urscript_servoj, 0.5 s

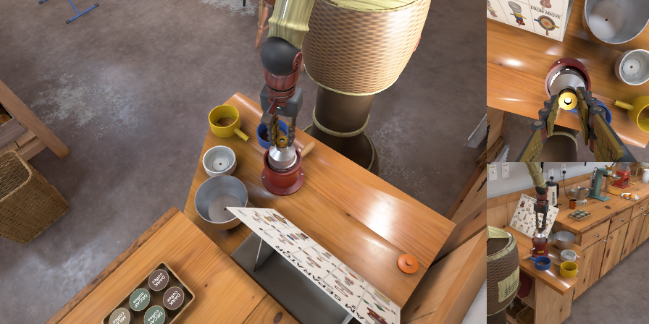R joints 96 25 38 86 0 31 169, -29 -565 215, 0 0 -100, -100 -9 0, 30. Torso joints 410. Base. Camera 209 -1047 921, -35 43 -83, 87 49 -11
servoj([1.6750, 0.4441, 0.6591, 1.4931, -0.0024, 0.5428, 2.9444])
rq_move(197)
set_torso([0.410])
set_base([0.000, 0.000, 0.0000])

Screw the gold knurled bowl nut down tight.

servoj([1.6733, 0.4430, 0.6580, 1.4932, -0.0014, 0.5446, 2.7739])
rq_move(168)
set_base([0.000, 0.000, 0.0005])
